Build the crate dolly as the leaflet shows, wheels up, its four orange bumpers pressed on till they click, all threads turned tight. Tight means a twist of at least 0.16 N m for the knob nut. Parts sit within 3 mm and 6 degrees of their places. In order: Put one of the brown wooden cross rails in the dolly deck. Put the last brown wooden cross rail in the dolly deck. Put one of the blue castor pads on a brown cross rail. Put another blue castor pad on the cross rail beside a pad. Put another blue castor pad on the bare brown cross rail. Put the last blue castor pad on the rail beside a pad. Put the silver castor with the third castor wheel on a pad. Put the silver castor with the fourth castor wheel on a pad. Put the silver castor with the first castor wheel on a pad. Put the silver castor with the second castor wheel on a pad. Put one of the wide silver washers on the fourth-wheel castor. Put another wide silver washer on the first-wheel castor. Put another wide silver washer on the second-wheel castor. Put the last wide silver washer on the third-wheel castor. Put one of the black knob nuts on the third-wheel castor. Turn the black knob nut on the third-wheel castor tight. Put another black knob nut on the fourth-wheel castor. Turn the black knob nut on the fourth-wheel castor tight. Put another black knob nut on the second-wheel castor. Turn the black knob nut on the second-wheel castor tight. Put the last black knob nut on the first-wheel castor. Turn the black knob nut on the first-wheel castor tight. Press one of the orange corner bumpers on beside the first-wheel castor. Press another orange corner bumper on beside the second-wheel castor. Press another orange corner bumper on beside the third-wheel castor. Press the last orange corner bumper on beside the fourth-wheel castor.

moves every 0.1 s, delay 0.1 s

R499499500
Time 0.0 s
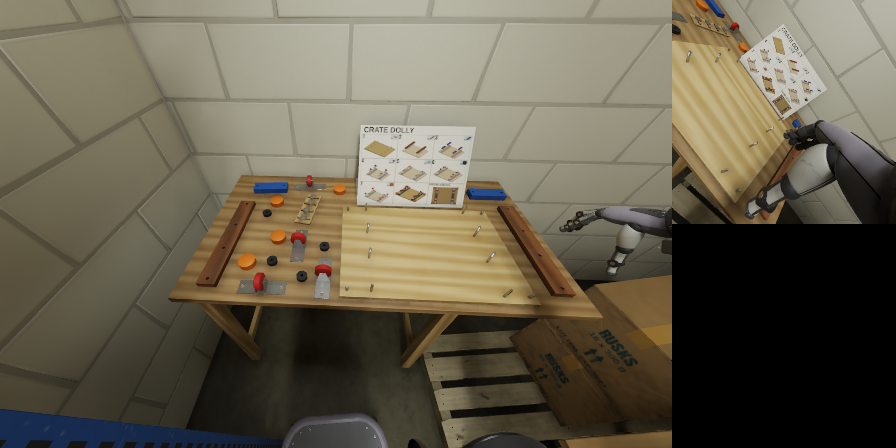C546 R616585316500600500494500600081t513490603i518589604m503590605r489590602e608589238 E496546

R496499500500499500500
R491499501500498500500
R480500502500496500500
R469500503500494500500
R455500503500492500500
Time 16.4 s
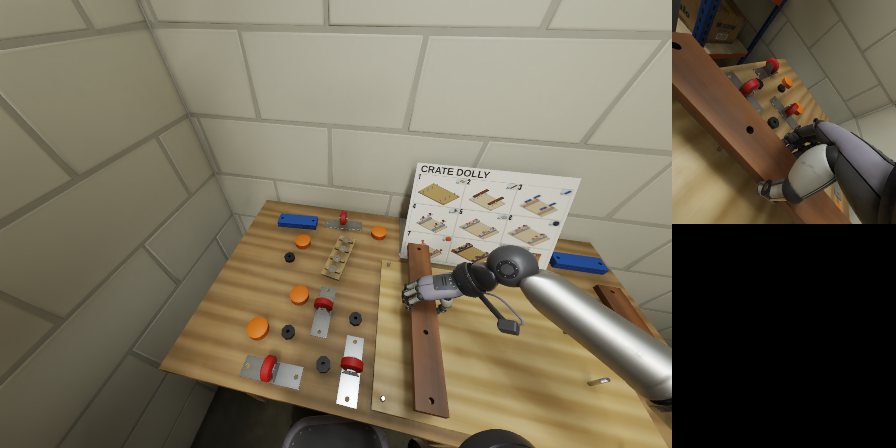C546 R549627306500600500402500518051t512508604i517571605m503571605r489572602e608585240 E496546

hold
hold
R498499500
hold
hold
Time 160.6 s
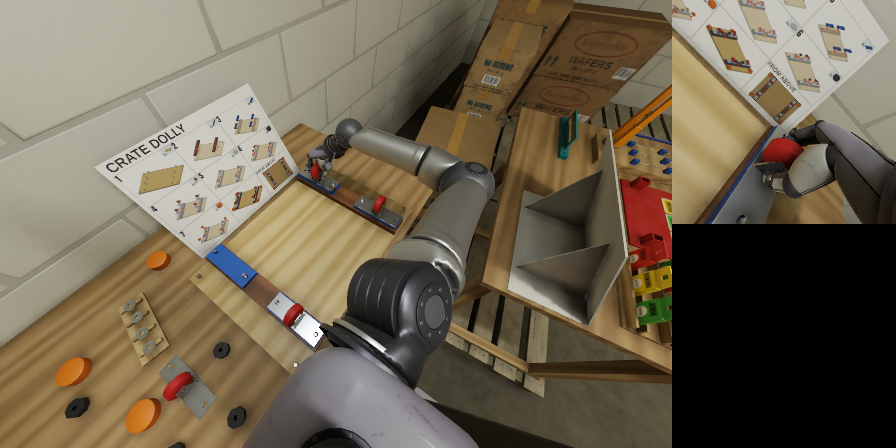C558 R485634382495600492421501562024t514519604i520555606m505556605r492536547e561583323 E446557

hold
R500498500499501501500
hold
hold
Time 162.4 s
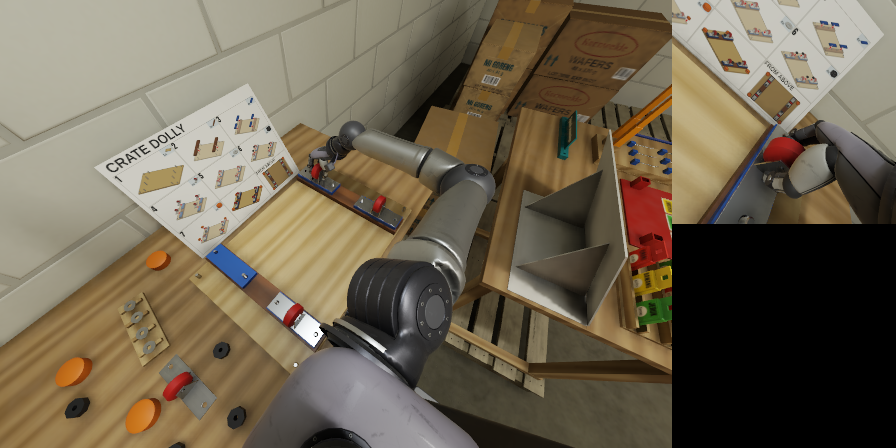C558 R485635383491599491422498563023t513520604i520555606m505556606r492536547e561584322 E446557

hold
hold
R499500499
hold
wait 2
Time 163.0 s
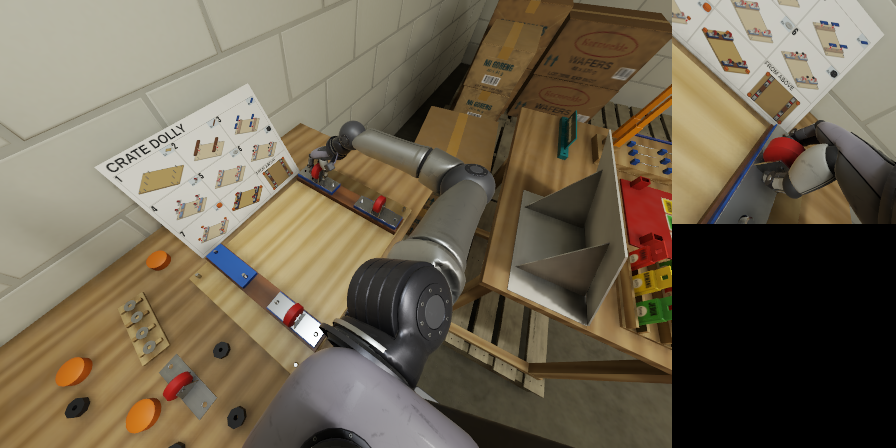C558 R485635383491599491422498563023t513520604i520555606m505556606r492536547e561584322 E446557

Rt501507499i500497499m500497499
Rt500499500i500499500m500499500
Rt500498500i500502500m500502500
Rt500498500i500503500m500503500
Rt500497500i500504500m500504500
Rt500493500i500510500m500510500r500499502
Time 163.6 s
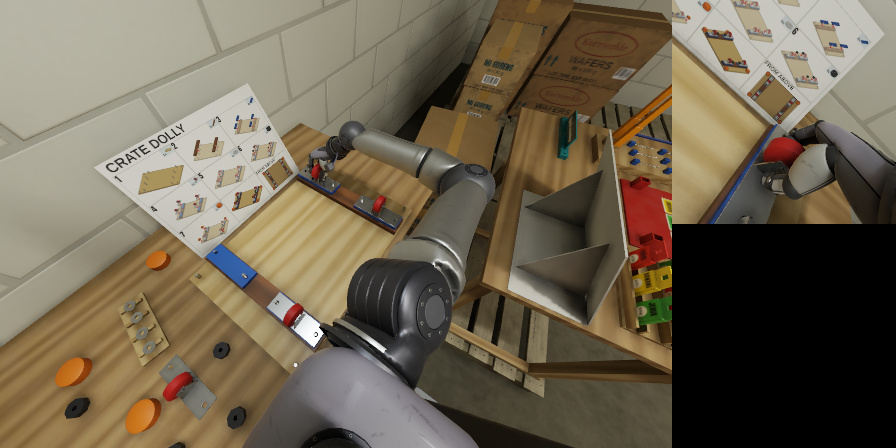C558 R485636383491599491422499563027t513517604i520557606m505557605r492536547e561584322 E446557

Rt500492500i500511500m500514500r500498505
Rt500495500m500513499r500498506
Rm500510499r500498504
Rm500501500r500499504
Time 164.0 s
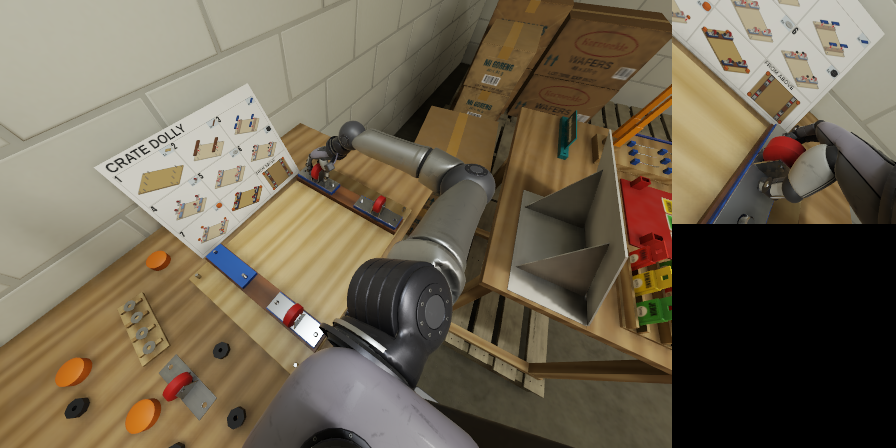C558 R485636383491599491422499563046t513510604i520568606m505570605r492534551e561584322 E446557

Rm500497500r500500503
R499499499r500500504
R499498499m500497500r500500504
hold
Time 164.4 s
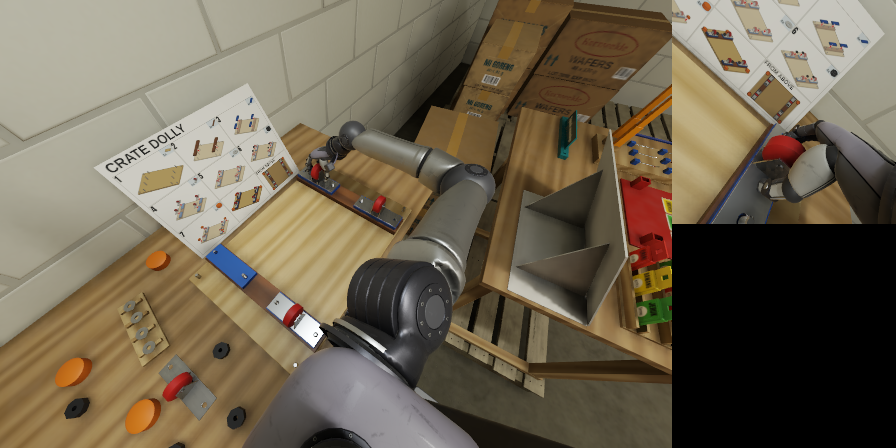C558 R485636383491599491422499563047t513510604i520569606m505570605r491534555e561584322 E446557

hold
hold
R499499499
R499498499
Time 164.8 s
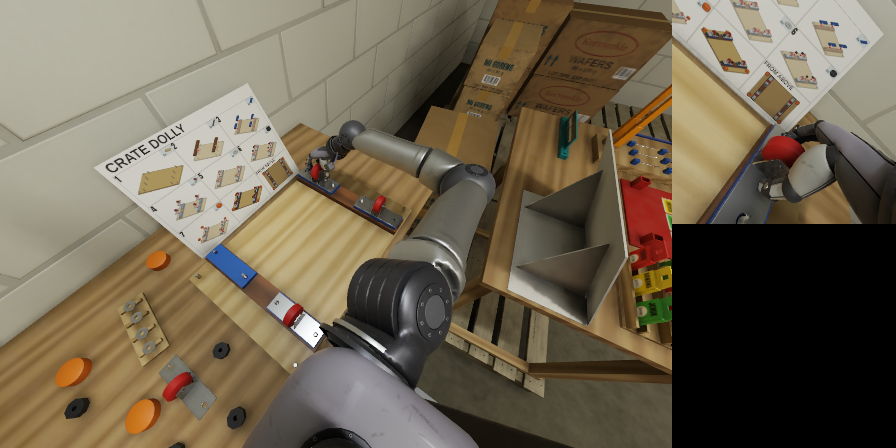C558 R485635383491599491422499563046t513510604i520569606m505569605r492533557e561584322 E446557

R499496499r500501500
R499494499500500499500
R499485499500500498500
R499473499r500500499
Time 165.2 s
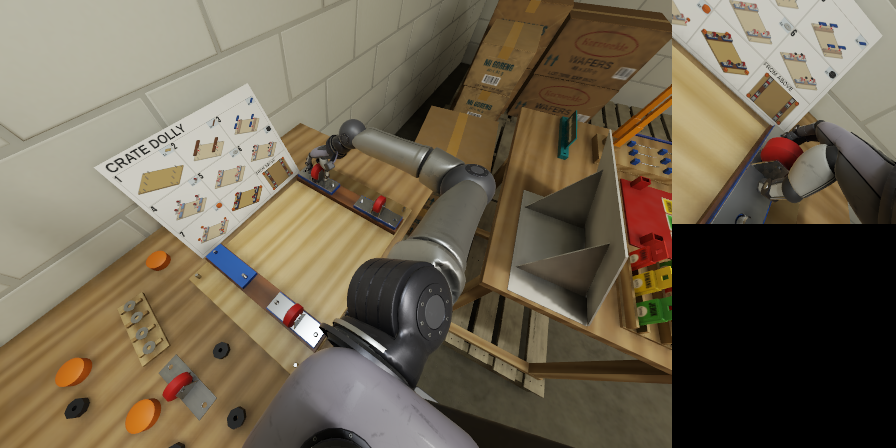C558 R485634383491599491422499563046t513510604i520569606m505569605r491534557e561584322 E446557

R497464497r500500498
R495462494501500499500
R490468486
R483478476501500499500
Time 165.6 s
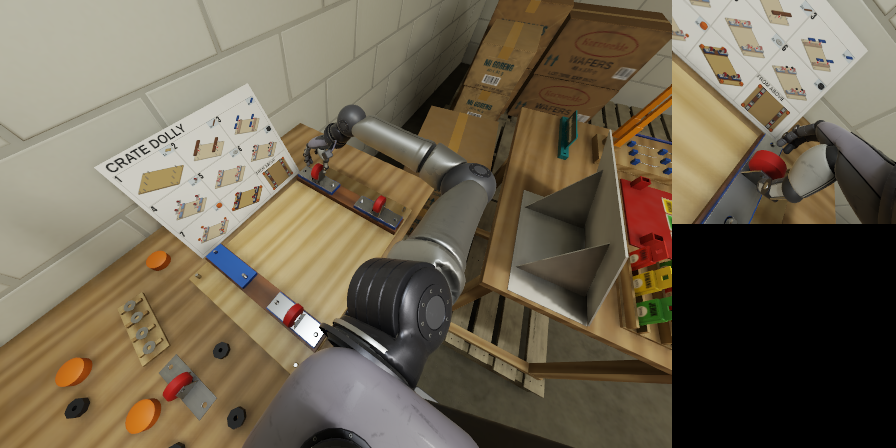C558 R484624382493599491422500563046t513510604i520569606m505569605r492534556e561583322 E446557

R475488465501499499500
R467495455501499499500
R462498448501499499500
R459500443
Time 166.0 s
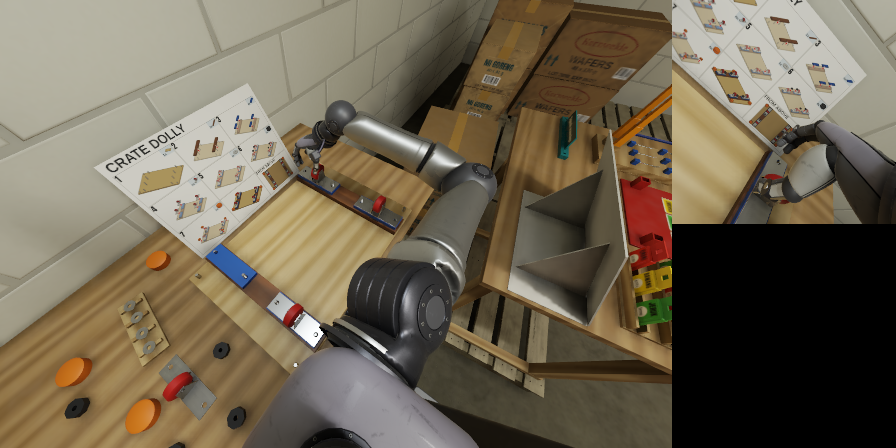C558 R477618372494600493422500562046t513510604i520569606m505569605r492534555e561583322 E446557

R459500440501499499500
R460500439
R461499438
R462500438500499500500
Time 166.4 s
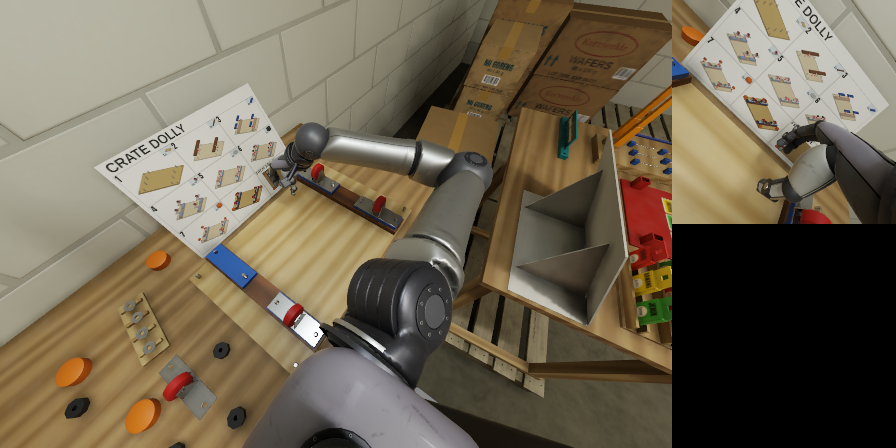C558 R463618352495600494421500562046t513510604i520569606m505569605r492534555e557578326 E446557

R463500438500498500500
R464500437
R466499436501499499500
R468499435501499499500
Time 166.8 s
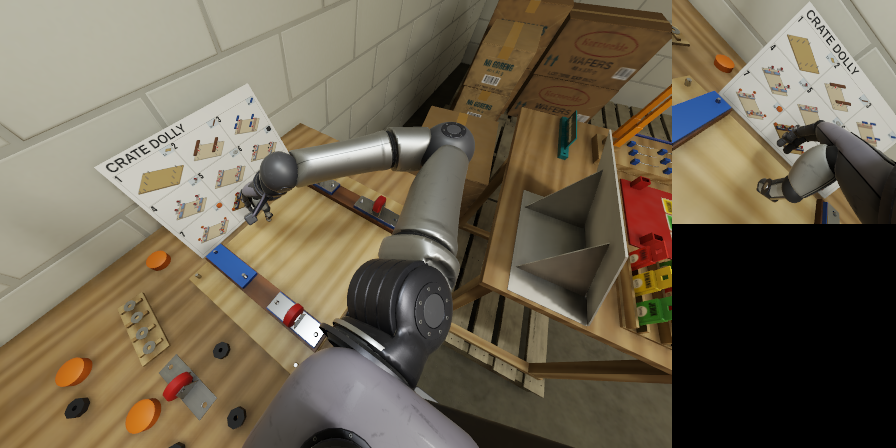C558 R450618330496600495420500560046t513510604i520569606m505569605r492534555e545567332 E446557

R469499435
R471500434500499500500
R473500433500499500500
R474500432
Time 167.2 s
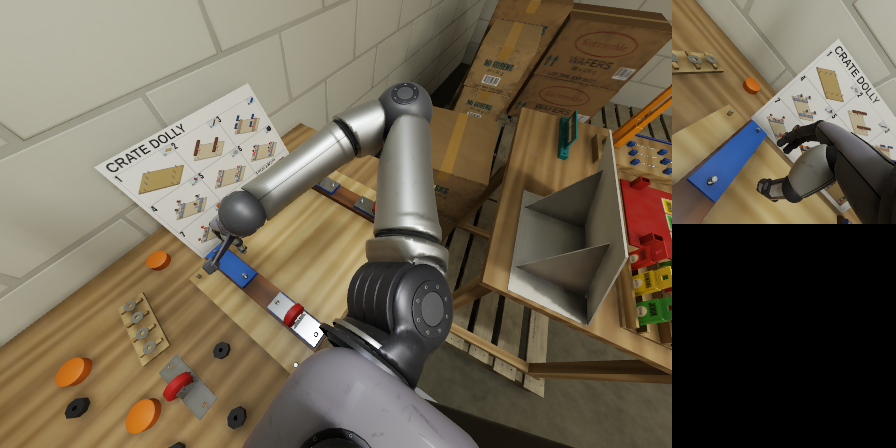C558 R440618308497600496420500559046t513510604i520569606m505569605r492534555e522553334 E446557

R476499431501499500500e424481478
R477499431501499499500e425486471
R479499430e429490464
R480500430500499499500e433493458
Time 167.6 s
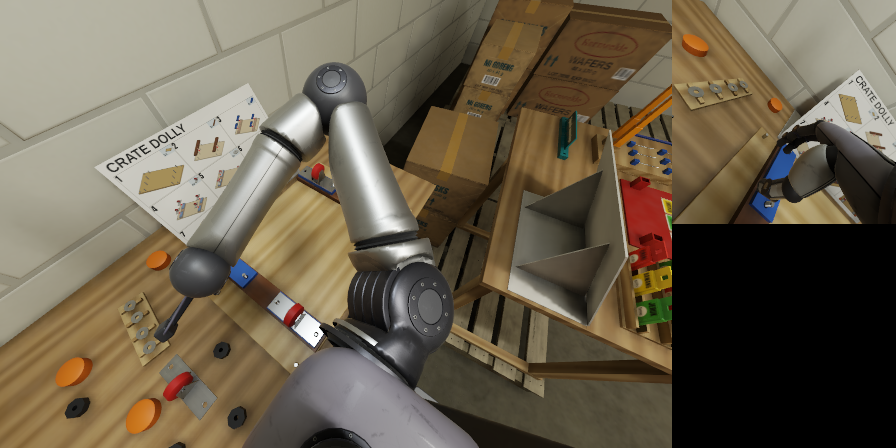C558 R431618285498600497419500559046t513510604i520569606m505569605r492534555e496546327 E446557

R481501429501498500500e438497453
R482502430501498500500
R484507436
R487514444500499499500
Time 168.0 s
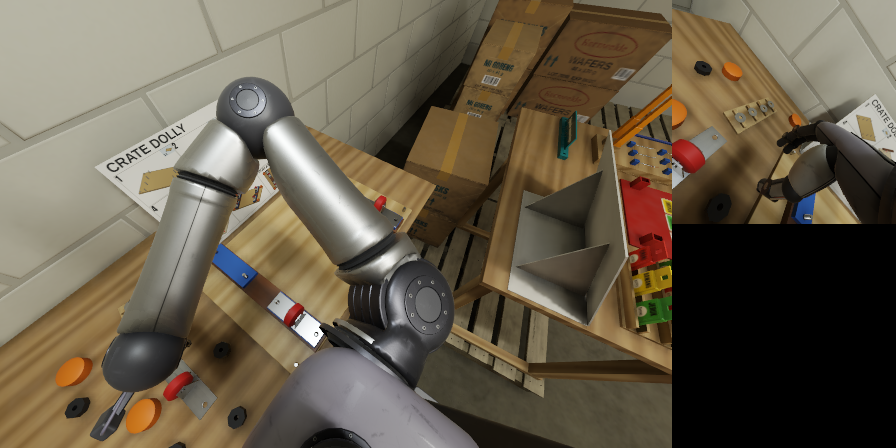C558 R425618261498600498418500557046t513510604i520569606m505569605r492534555e473544311 E446557

R490522457
R494527470501499499500e475517472
R496526483e482518481
R499520492
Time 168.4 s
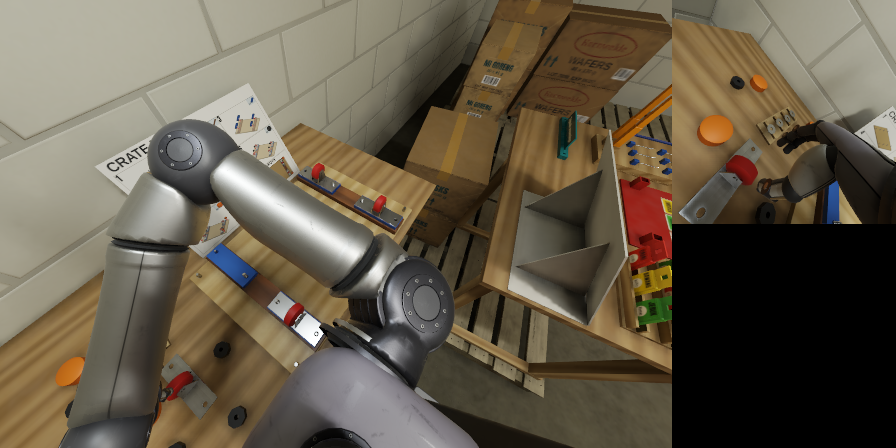C557 R421625245500600499418500557046t513510604i520569606m505569605r492534555e461547297 E446557

R500512497
R500506500
R500502500
hold
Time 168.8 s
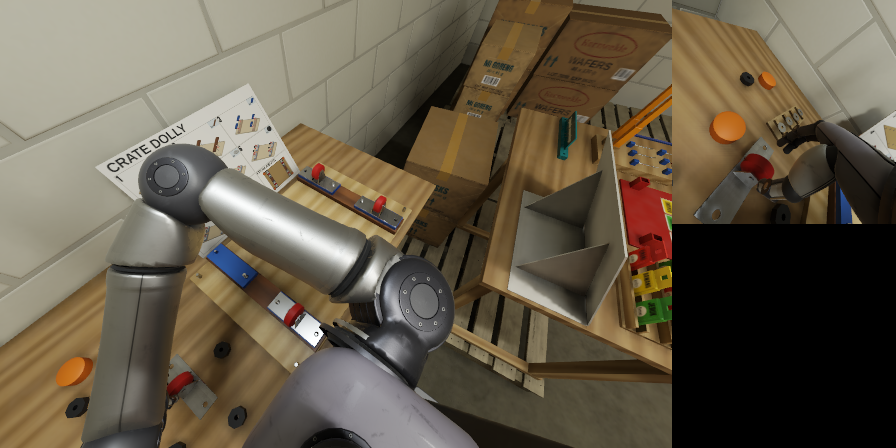C557 R420631243500600499417500556046t513510604i520569606m505569605r492534555e458551294 E446557

hold
hold
hold
R501500500
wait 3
R501502500501500500500
R501505500
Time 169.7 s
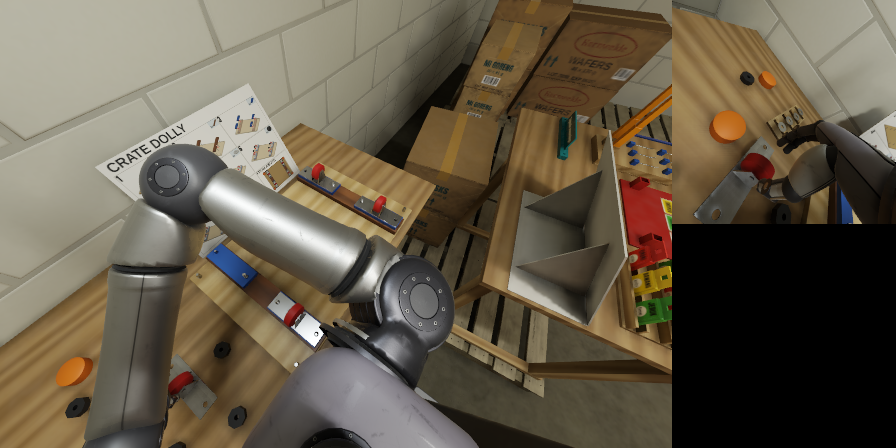C557 R420631243500600499417500556046t513510604i520569606m505569605r492534555e458551294 E446557

R501512500
R501519500
R501526500500501500500
R501529500t500504500i500496499m500496500
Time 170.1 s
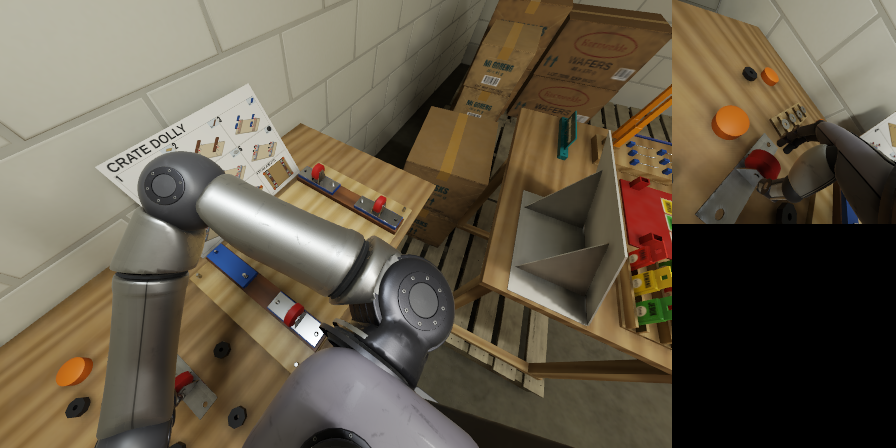C557 R421636243500600500417500556046t513510604i520569606m505569605r492534555e457553293 E446557

R501524499t500505500i500495499m500495500
R500517500t500505500i500495500
R500509500t500504500i500495500m500495500e498508499
Rt500504500i500496500m500496500e499506500
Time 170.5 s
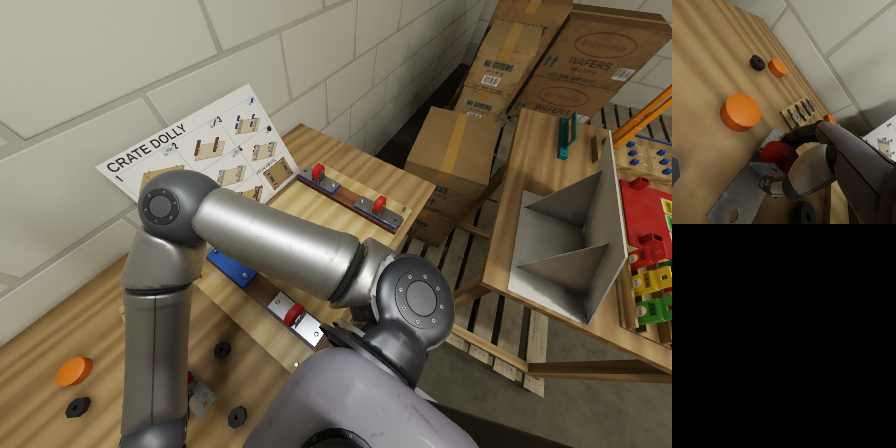C557 R421644243500600500418500557037t513514604i520564605m505564605r492534555e455557291 E446557

Rt500504500i500495500m500496500
Rt500504500i500495500m500496500
Rt500504500m500496500
Rt500504500i500495500m500496500
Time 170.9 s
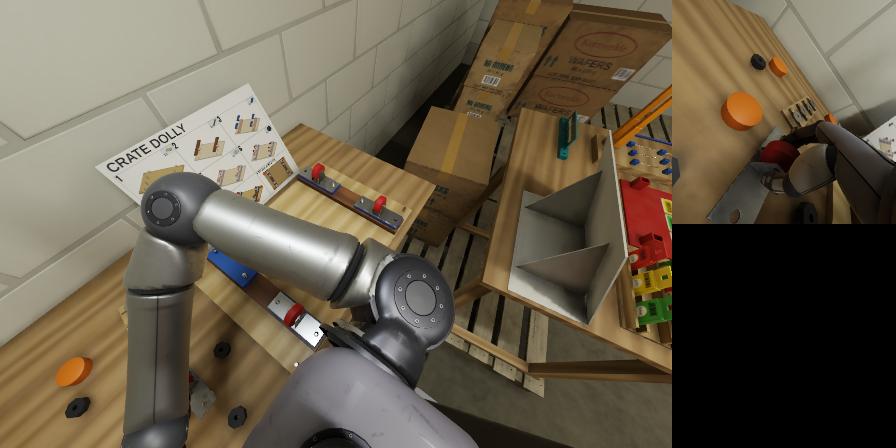C557 R421644243500600500418500557028t513518604i520558605m505559605r492534555e455559291 E446557

Rt500501500i499500500m500496500
Rt500501500i499499500m500499500
Rt500507498i499497499m500498499r500500499
Rt501512497i499494498m500496498r500500497
Rt501514497m500495498
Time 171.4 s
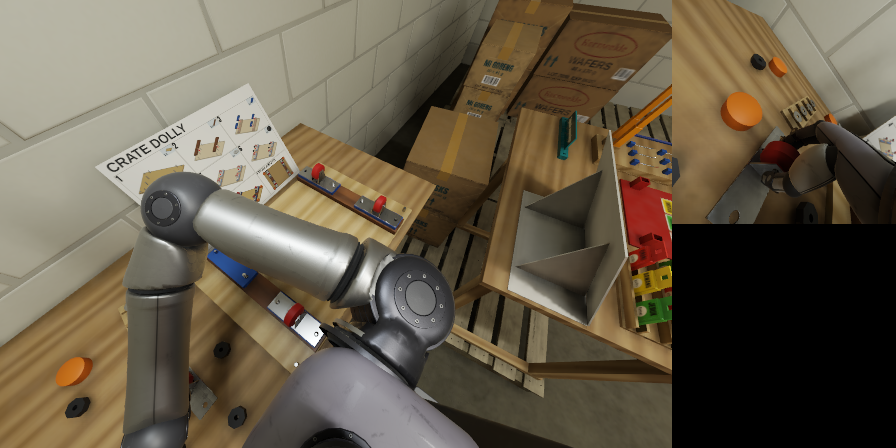C557 R421644243500600500418500557026t513519605i520557605m505557605r492534555e455559291 E446557

R501498500i500494498m500494498
R501494504i500494499r500500498
R502488510r500500498
R503476521r500500498
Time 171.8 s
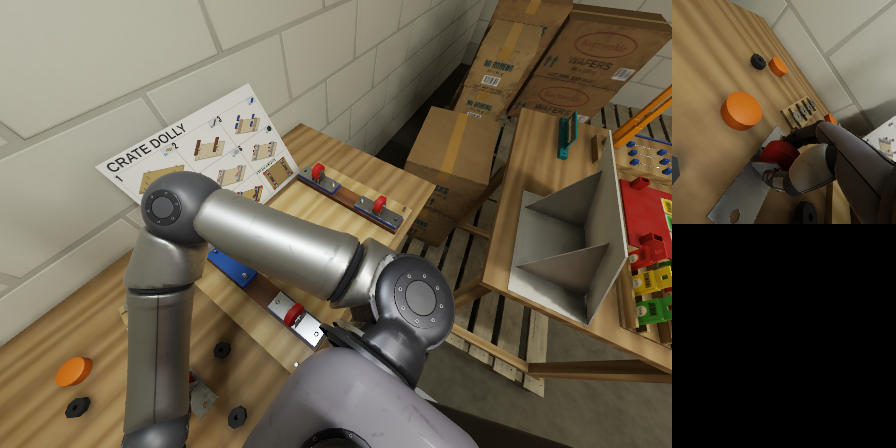C557 R421644244500600500418500557024t513521604i520557605m506557605r492534552e455558292 E446557

R506465532500500499500
R508457545r500500498e537468544
R510455555e548469550
R511462562500501500500e555475551
